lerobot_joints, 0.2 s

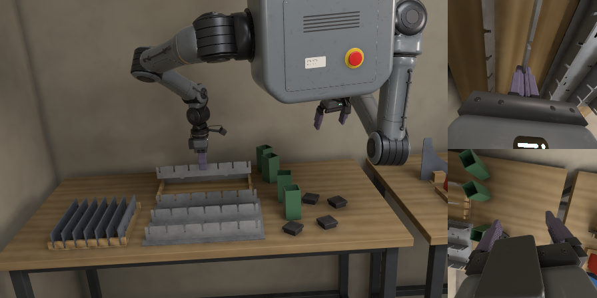R joints -14 -8 4 133 -24 -93 8, 407 -210 252, 43 4 -90, 15 -99 2, 94. L joints 75 35 -111 77 -59 -6 -148, 506 264 109, 1 0 -100, -98 18 -1, 5. Torso joints 648. Base. Camera -1050 414 742, 93 -14 -34, -18 -98 -8
{"right_j1.pos": -13.8, "right_j2.pos": -7.9, "right_j3.pos": 3.7, "right_j4.pos": 132.6, "right_j5.pos": -23.6, "right_j6.pos": -93.2, "right_j7.pos": 7.6, "right_grip.pos": 100, "left_j1.pos": 75.0, "left_j2.pos": 35.5, "left_j3.pos": -110.7, "left_j4.pos": 77.1, "left_j5.pos": -58.6, "left_j6.pos": -6.0, "left_j7.pos": -148.3, "left_grip.pos": 5, "t1.pos": 648.2, "forward.pos": 0.0, "left.pos": 0.0, "turn_left.pos": 0.0}

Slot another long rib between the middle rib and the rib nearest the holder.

{"right_j1.pos": -13.7, "right_j2.pos": -7.7, "right_j3.pos": 3.5, "right_j4.pos": 132.5, "right_j5.pos": -23.7, "right_j6.pos": -93.2, "right_j7.pos": 7.9, "right_grip.pos": 100, "left_j1.pos": 75.0, "left_j2.pos": 43.1, "left_j3.pos": -110.7, "left_j4.pos": 90.7, "left_j5.pos": -58.9, "left_j6.pos": -11.3, "left_j7.pos": -144.2, "left_grip.pos": 0, "t1.pos": 648.4, "forward.pos": 0.0, "left.pos": -0.1, "turn_left.pos": 0.0}
